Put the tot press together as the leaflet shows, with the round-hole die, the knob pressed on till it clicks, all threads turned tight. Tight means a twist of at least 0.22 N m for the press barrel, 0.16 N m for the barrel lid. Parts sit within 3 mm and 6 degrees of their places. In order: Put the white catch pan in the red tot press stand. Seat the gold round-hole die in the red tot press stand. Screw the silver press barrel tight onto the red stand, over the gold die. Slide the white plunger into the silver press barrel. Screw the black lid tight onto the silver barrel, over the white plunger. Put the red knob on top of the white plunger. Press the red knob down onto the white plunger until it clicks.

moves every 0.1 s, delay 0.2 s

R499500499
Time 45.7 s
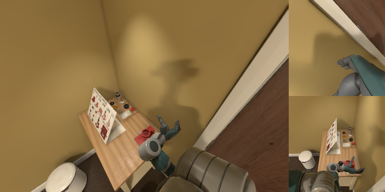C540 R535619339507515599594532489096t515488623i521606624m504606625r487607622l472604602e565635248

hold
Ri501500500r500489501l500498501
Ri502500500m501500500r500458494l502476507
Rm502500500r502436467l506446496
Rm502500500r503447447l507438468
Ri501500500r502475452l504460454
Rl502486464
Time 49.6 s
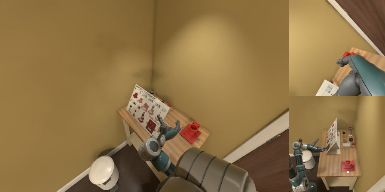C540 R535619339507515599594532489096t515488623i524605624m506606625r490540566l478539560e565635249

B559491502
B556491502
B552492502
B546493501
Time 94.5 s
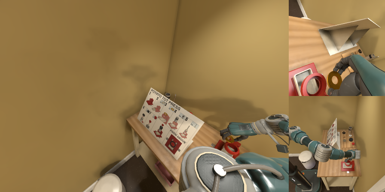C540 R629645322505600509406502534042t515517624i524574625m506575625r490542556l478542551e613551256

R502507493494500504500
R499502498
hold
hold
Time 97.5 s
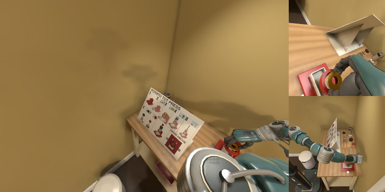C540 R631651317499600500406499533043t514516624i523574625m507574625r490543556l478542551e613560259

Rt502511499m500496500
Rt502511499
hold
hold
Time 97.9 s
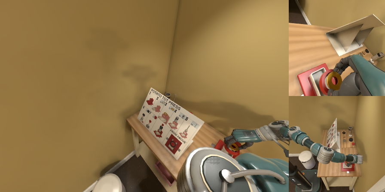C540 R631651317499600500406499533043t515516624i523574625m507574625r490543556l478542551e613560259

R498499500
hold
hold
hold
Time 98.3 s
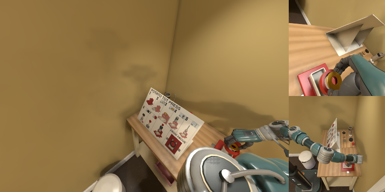C540 R631651317499600500406499533043t516516625i523574625m507574626r490543556l478542551e613560259

R498499500
hold
hold
hold
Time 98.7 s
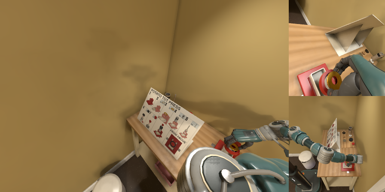C540 R631651317499600500406499533043t516516625i523574625m507574626r490543556l478542551e613560259

R498501499t500507499i500497500m500497499
Rt500502500i500499500m500499500
Rt500499500i500501500m500501500
R499501500t500499500i500501500m500502500
Rt500498500i500502500m500503500
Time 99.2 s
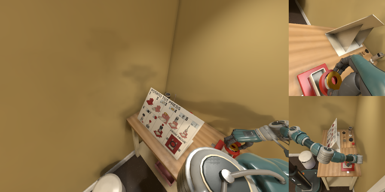C540 R631651317499600500406499533044t516515625i524574625m506574625r490543556l478542551e613560259

Rt500498500i500503500m500503501
Rt500494500i500506500m500509501r500499502l500499501
Ri500508500m500513501r500498504l500498504
Rm500514500l501497504
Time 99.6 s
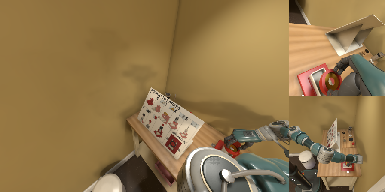C540 R631651317498600500406498533047t516514625i524576625m507576625r490543556l478542551e613560259

Ri500504500r500499506l501498505
Ri500503500m500501500r500499505l500500503
R498492499t500494500i500507500m500503500r500500504l500500503
R499485500t499493500i500507500l500500503
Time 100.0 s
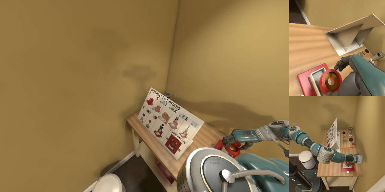C540 R631652317499600500406499533063t515508625i524584625m507589625r490541560l479539555e613560259

R499487500r500500502l500500502
Rt500498500l501500502
hold
Rr500500501
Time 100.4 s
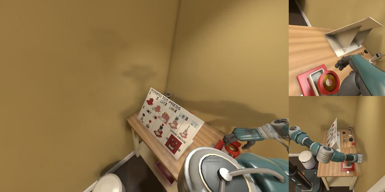C540 R631648317499600500406499533074t515502625i524591625m507592625r490541564l478539559e613557258

hold
R495499500 B500498498
R490499500500499500500 B500495496
R487500499 B500491493
R485500500500498500500 B500488491
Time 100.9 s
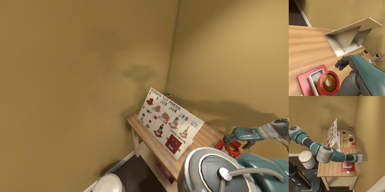C540 R630647317499600500405499533075t515502625i524591625m507592625r490540566l479539560e614557258

R484500500 B500487490
R484499500500498500500 B500489491
R487499499 B500492493
R491498499 B500495496
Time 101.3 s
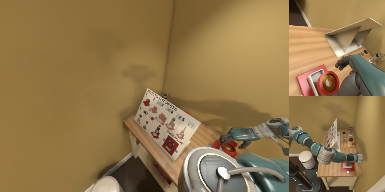C540 R625648317499600500405499531075t515502625i524591625m507592625r490541566l479539560e613555256

R495499499
hold
hold
hold
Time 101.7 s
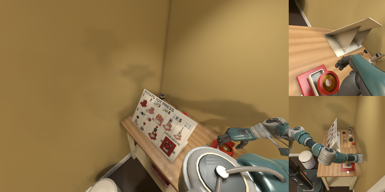C540 R622647317499600500404499529075t515502625i524591625m507592625r490541566l479539560e613553255

hold
hold
R498499500
R498498500e500504502
Re500507500
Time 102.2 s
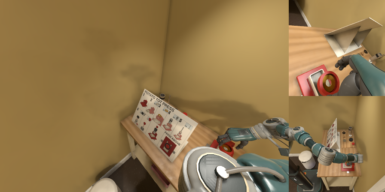C540 R622648317499600500404499529075t515502625i524591625m507592625r490541566l479539560e613554255

Re499508499
Re499508499
Re499510499
Re499510499
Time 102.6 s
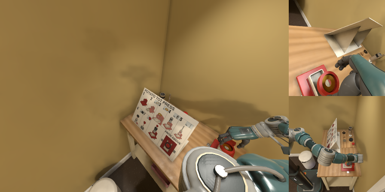C540 R622642317499600500404499530075t515502625i524591625m507592625r490541566l479539560e613550254

R498500500e499510499
R499500500e499510500
Re499509501
R498500500
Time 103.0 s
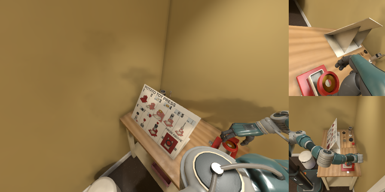C540 R622636317499600500404499529075t515502625i524591625m507592625r490541566l479539560e612546253

hold
hold
hold
hold
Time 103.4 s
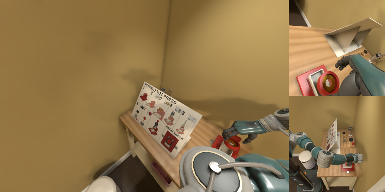C540 R622631317499600500404499529075t515502625i524591625m507592625r490541566l479539560e612543252

R493490507506505498500
R486481516511511496500e495486482
R477476526513513495500e493479487
R470478537513512496500
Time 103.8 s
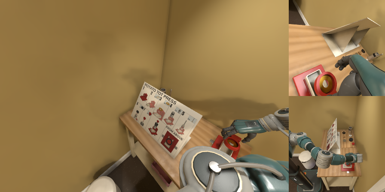C540 R620628320501600508407499536075t515502625i524591625m507592625r490541566l479539560e610540248

R468480544513512496500
R468481544513512496500
R468481543512512497500
R467482543512511497500
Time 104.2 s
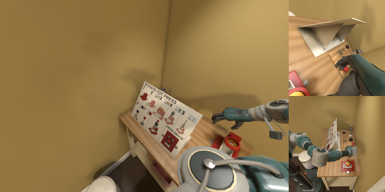C540 R610619336509597522414497550075t515502625i524591625m507592625r490540566l479539560e609534247

R467484545511511498500
R467485546511512500500
R467487546510512502500
R468488545509512503500
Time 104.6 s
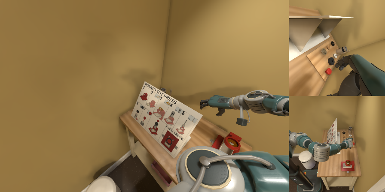C540 R597611355517592535423490563075t515502625i524591625m507592625r490541566l479539560e607528252

R468490546507512504500
R468491547507513506500
R467493548506513508500
R468494547506512509500
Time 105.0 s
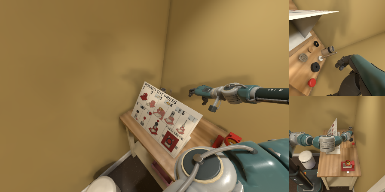C540 R584606374519589542436479574075t515502625i524591625m507592625r490541566l479539560e605523267

R468496547505512510500e487506548
R469498547504512510500
R468501548503512510500
R469503548502512510500
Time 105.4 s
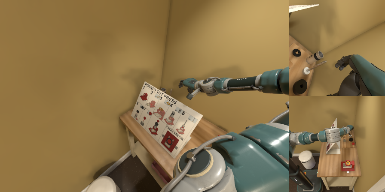C540 R571604394515588545454465582075t515502625i524591625m507592625r490540566l479539560e600523286

R470506546500512509500e475516547
R472509544498511508500e473519545
R476512537497509507500
R481512529497507505500e485526527
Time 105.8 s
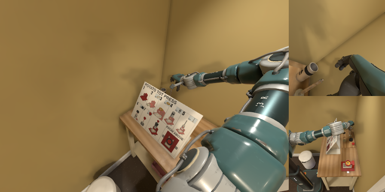C540 R557607416509590542477461589075t515502625i524591625m507592625r490540566l479539560e588529310

R485511524497506504500e486525523
R487511522497506504500e482520523
R488512521496506505500
R489514519496506505500
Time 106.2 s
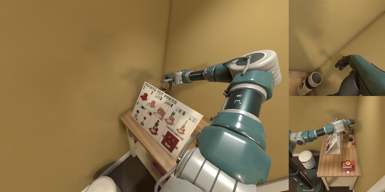C540 R550612427507593537487464593075t515502625i524591625m507592625r490540566l479539560e582535319

R489516517495506505500
R493519511494507505500e468505520
R495518505495506505500e475507515
R499511500498504503500
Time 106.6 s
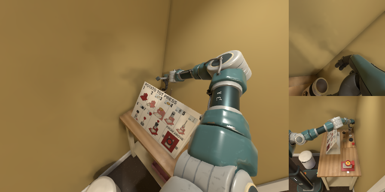C540 R545620435503596528500472596075t515502625i524591625m507592625r490540566l479539560e568539330

hold
hold
hold
hold
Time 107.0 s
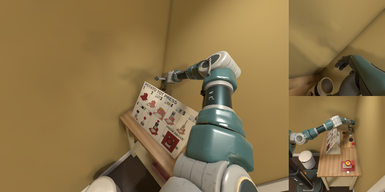C540 R545623436501597526504474597075t515502625i524591625m507592625r490540566l479539560e565540331

hold
R501499496
R501499495
hold
hold
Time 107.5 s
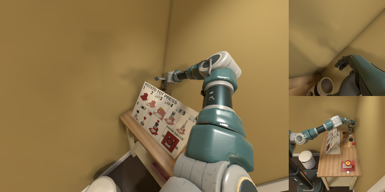C540 R545623435501597526504474596075t515502625i524591625m507592625r490540566l479539560e566540331

hold
hold
Re503506500
Re509512498
R500499498e510515498
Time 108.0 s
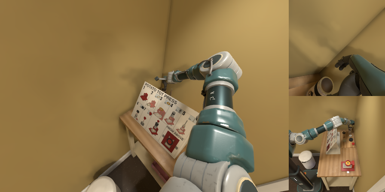C540 R545623435501597526504474597075t515502625i524591625m507592625r490540566l479539560e567541331

R500498498e506510499
Re501505501
hold
hold
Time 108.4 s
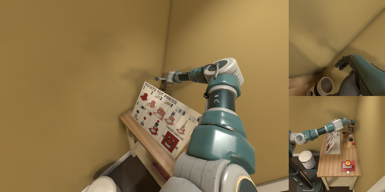C540 R545623435501597526504474597075t515502625i524591625m507592625r490540566l479539560e570545329

hold
R500503498495500500500t500504500i500495500m500495500e487497507
R501506500489500500500e478497511
R499507502488500500500i500495500m500495500e476503513
R498511501488500500500t500503500i500495500m500495500
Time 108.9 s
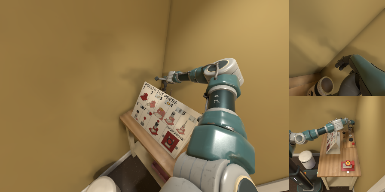C540 R545624435501597523504477597073t515503625i524591625m507591625r490540566l479539560e569544330

R499516498489501500500t500503500i500495500m500495500e477513513
R500512497492501500500t500503500i500495500m500495500e477507511
Rt500504500i500495500m500495500e486503507
R499499497i500495500m500495500
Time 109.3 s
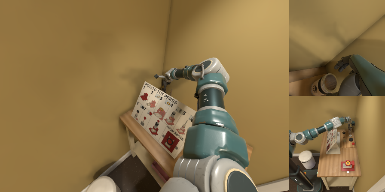C540 R545631435501600504504496600061t515507625i524583625m506583625r490540566l479539560e558547336

Rt500504500i500495500m500495500
Rt500504500i500495500m500495500
Rt500504500i500495500m500495500
R499498497t500504500i500495500m500495500
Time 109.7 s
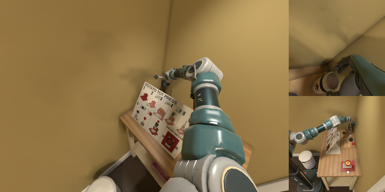C540 R544631436501600502504498600051t515511625i524577625m506578625r490540566l479539560e557547336

R499497496t500504500i500495500m500495500
Rt499500500i500495500m500495500
Rt500499500i500501500m500495500
Ri500502500m500495500
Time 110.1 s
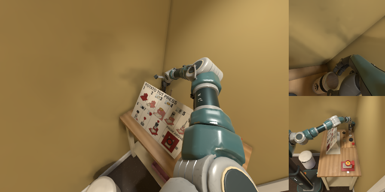C540 R544631435501600502504498600042t515515625i524572626m506572625r490540566l479539560e557546336

Rt501510499i499496499m500497499r500500499l500500499
hold
Rt500505499i500499500m500503499
R499498497t500494500i501511501m500511500
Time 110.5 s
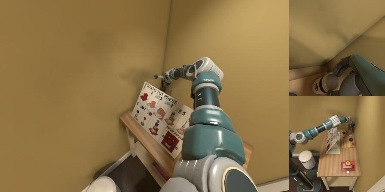C540 R544631436501600503504497600038t515516625i523570625m506569625r490541566l479539559e557546336

R499498497t500488500i501517500m500516500r500500501l500500501
Rt500487500i500515500m500514500
Rt500492500
R500497497t500497500
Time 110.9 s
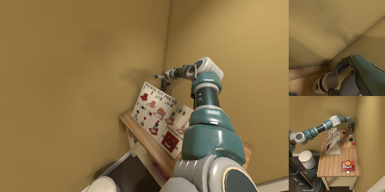C540 R544631435501600502504498600054t515512624i524581626m506581625r490540565l479539559e557546336

hold
hold
hold
hold
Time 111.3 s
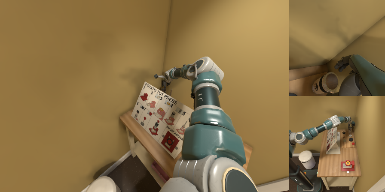C540 R544630435501600502504498600064t515507624i524586625m506586625r490540566l479539560e557546336

R499499497
R499500497
R499501497e499506501
R500501497e499507501
R500501497
R499501497
R499502497e500508501
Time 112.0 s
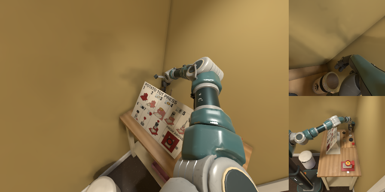C540 R544630435501600502504498600064t515507624i524586625m506586625r490540566l479539560e557546336

R499503497e501510500
R500504497e500510500
R500503497
R499503497e499508501
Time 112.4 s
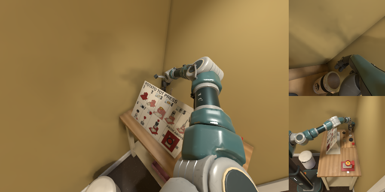C540 R544630435501600502504498600064t515507624i524586625m506586625r490540566l479539560e557546336

R499503497
R500504497e500510501
R500504497e500510500
R500504497
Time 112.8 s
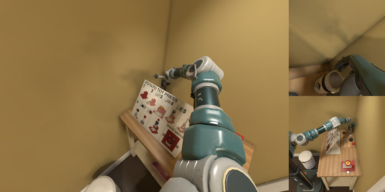C540 R544630435501600502504498600064t515507624i524586625m506586625r490540566l479539560e557546336

R499503497
R499502497e500508501
R499503497e501509499
R500502497e501508499
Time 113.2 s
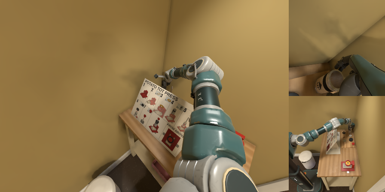C540 R544630435501600502504498600064t515507624i524586625m506586625r490540566l479539560e557546336

R500501497e499506501
R500501497
hold
hold
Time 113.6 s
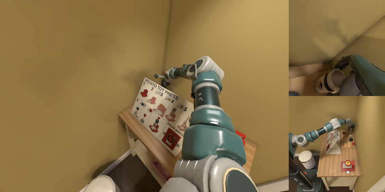C540 R544630435501600502504498600064t515507624i524586625m506586625r490540566l479539560e557545336

R499499497
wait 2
R499498496t500506500i500495500m500495500
R498498496
R498498496t500506500i500495500m500495500
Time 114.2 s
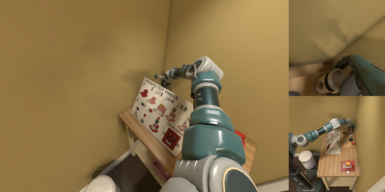C540 R544630435501600502504498600064t515507624i524586625m506586625r490540566l479539560e557546336

Rt500505500i500495500m500495500
R499498497t500504500i500495500m500495500
R499498497t500504500i500495500m500495500
Rt500499500i500495500m500495500
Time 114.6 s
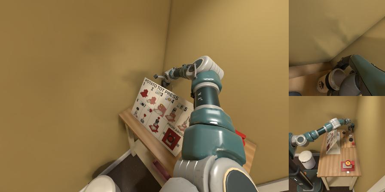C540 R544630435501600502504498600050t515514624i524579625m506579625r490540566l479539560e557545336

Ri500495500m500495500
Rt500505500i500498500m500498500
Rt501519497i499495499m500495498r500500498l500500498
Rt502530494i499491498m500491497r500500497
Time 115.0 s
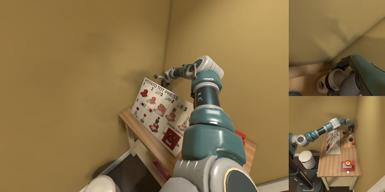C540 R543630435501600502504498600046t515513624i524574626m506574625r490540566l479539560e557545336

Rt502530493i499487497m499488496l501500497
Rt502529493i499484497m499485496r500500497l501501497
Rr500500497
Rl500500498
Rr499500497l500500498
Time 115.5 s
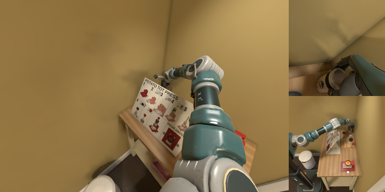C540 R543630435501600502504498600042t515517624i524575625m506575625r491540562l479540556e557545336

R499498497500499500500
Rt502530492r500500497l500501498
hold
R500496497r500501498l500501498
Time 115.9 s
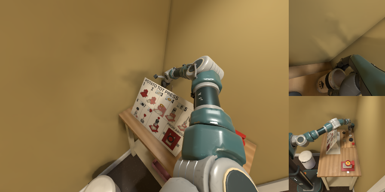C540 R543630435501600502503498600042t515517624i524575625m506574625r490540559l479540554e557545336

R500482497
R499466497
R498452497r500501499l500501499
R499445497
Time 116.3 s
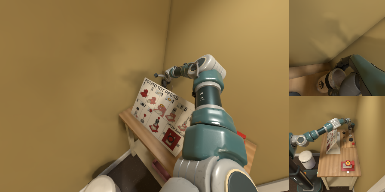C540 R544624435500600502503498600042t515517624i524575625m506574625r490541557l478541552e559542334

R499443495
R500445492r499501499e508479488
R501449481
R501454469
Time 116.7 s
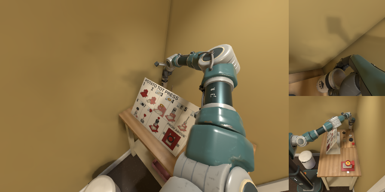C540 R544601434500600502503498600042t515517624i524575625m506574625r490542556l478542551e564532329

R502464457e525470470
R503473450e524469465
R503479446e523471462
R503482446e520473461
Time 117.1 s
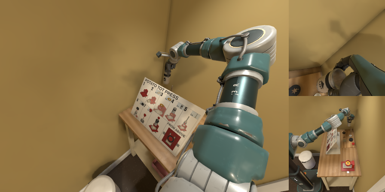C540 R545587421500600503504497600042t515517624i524575625m506574625r489542556l478542551e571522320

R504483447e516475461
R504484450e513478462
R503486456499500501500e510482466
R502489465
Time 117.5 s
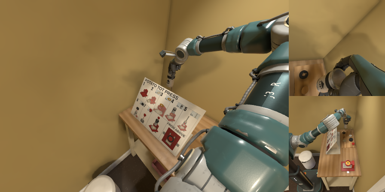C540 R547578397501600503504497600042t515517624i524575625m506575625r489542556l478542551e581506299

R501493479
hold
hold
hold
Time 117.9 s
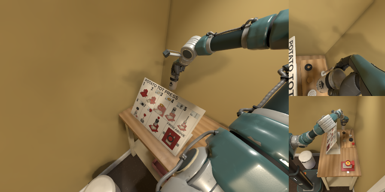C540 R548576388500600503504498600042t515517624i524575625m506575625r489542556l478542551e582502292

hold
hold
hold
R500499499
hold
